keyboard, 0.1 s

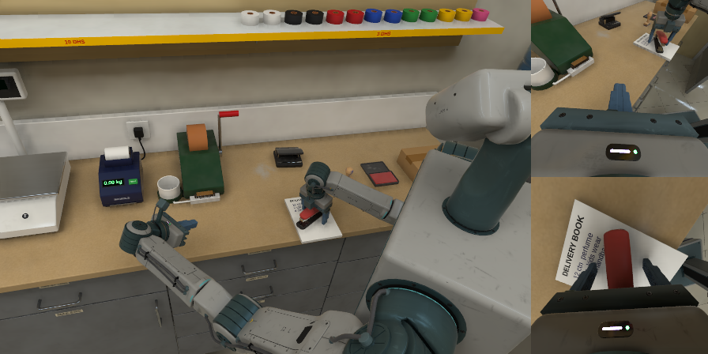R 248 984 929, 12 99 12, 70 0 -72, 84. L -161 876 759, 57 47 67, 76 0 -65, 0. Camera 1010, 5 66 75, 100 -7 0

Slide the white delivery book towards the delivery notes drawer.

R> a18 s3 k1 j1
